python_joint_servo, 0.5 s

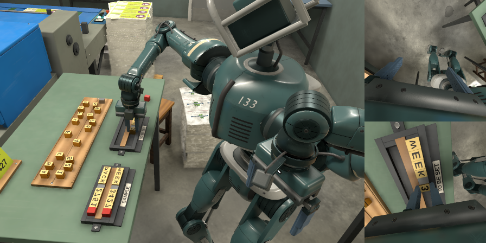R joints 88 98 -111 133 -106 73 -19, 266 -379 913, 1 0 -100, -83 55 -1, 23. L joints 17 119 22 138 -42 92 -129, 223 273 1192, 0 0 -100, 0 -100 0, 110. Torso joints 442. Base. Camera 548 459 1639, -41 -67 -62, -87 50 4
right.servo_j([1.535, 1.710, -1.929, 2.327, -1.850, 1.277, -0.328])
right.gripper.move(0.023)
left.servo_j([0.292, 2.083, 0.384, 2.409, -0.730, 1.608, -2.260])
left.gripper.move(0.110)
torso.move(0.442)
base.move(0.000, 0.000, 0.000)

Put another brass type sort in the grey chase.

right.servo_j([1.555, 1.719, -1.891, 2.336, -1.813, 1.321, -0.338])
right.gripper.move(0.038)
left.servo_j([0.293, 2.083, 0.383, 2.409, -0.730, 1.609, -2.260])
